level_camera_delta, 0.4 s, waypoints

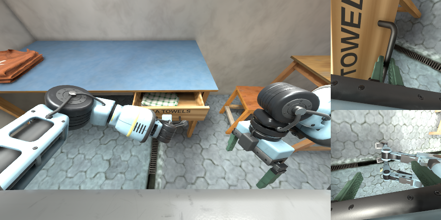R 241 366 82, -5 93 -38, 20 -36 -91, 110. L 16 553 347, 7 73 68, 1 68 -74, 12. Base. Head 0 52. Camera 1251, 0 78 62, 100 0 0

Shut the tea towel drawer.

R500500501500500500500 L502499578502501500488 B500500500 E499499
